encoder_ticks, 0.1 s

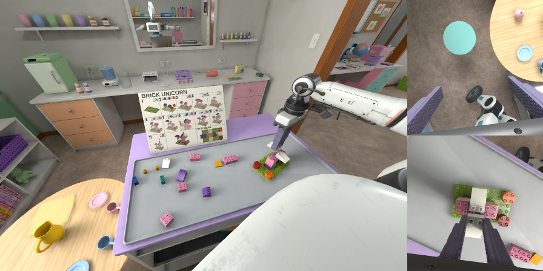R joints 101 106 -98 106 -92 92 2, 287 -562 116, 0 0 -100, 3 100 0, 31. L joints -52 69 74 121 -91 114 -111, 255 500 180, 0 0 -100, 84 -55 0, 128. Torso joints 333. Base. Head -37 40. Camera 138 -51 532, 61 -46 -65, -60 -80 0
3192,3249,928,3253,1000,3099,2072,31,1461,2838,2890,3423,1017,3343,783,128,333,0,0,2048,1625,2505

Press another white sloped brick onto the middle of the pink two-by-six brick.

3184,3250,917,3252,997,3081,2071,0,1461,2838,2890,3423,1017,3343,783,128,333,0,0,2048,1627,2505
